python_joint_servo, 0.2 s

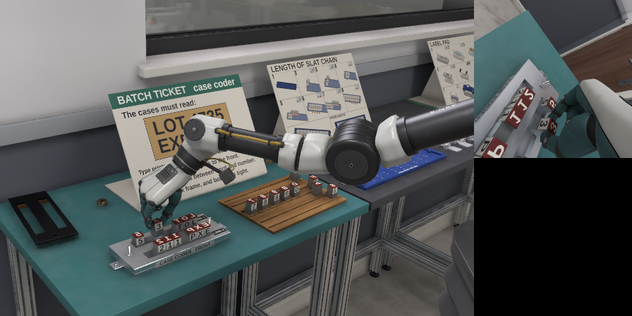R joints 52 17 40 36 -62 -70, 670 -361 58, 21 -20 -96, 70 72 0, 6, tips 15 31 123, 16 60 125, 7 45 63, -10 43 56, -22 42 50. Torso joints 447. Base. Camera 427 636 637, 7 -92 -38, -99 -9 5
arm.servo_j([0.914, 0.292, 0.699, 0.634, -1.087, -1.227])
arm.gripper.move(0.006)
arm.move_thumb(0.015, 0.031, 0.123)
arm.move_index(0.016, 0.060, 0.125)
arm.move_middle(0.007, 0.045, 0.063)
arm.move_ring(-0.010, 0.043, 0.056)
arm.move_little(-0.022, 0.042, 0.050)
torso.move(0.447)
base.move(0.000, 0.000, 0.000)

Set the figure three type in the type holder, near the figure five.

arm.servo_j([0.919, 0.289, 0.672, 0.634, -1.064, -1.232])
arm.gripper.move(0.000)
arm.move_thumb(0.017, 0.049, 0.117)
arm.move_index(0.019, 0.043, 0.118)
